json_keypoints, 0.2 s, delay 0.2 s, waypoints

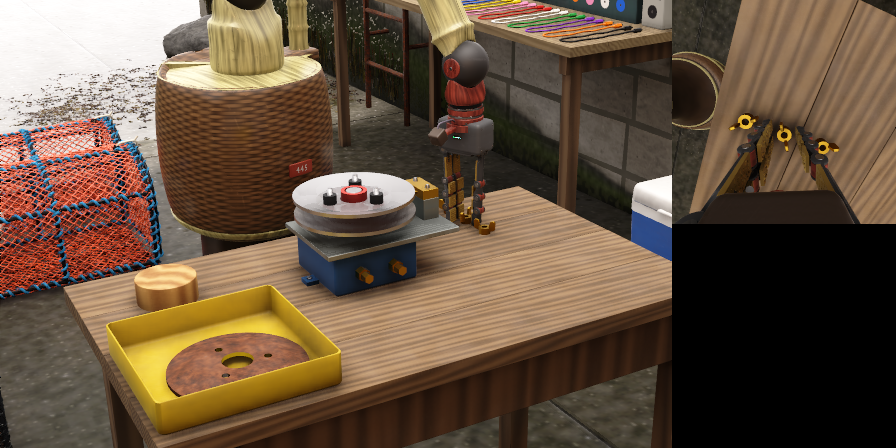R 625 54 21, 1 0 -100, 99 14 1, 34. Base. Camera 1846 -1271 727, -71 59 -37, 65 76 -4
{"arm": {"points": [624.3, 53.5, 141.0, 598.6, 49.8, 20.8, 652.0, 57.5, 21.2]}, "base": [0.0, 0.0, 0.000]}

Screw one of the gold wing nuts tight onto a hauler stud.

{"arm": {"points": [624.2, 53.3, 141.3, 615.3, 51.7, 21.2, 635.1, 54.6, 21.4]}, "base": [0.0, 0.4, 0.000]}
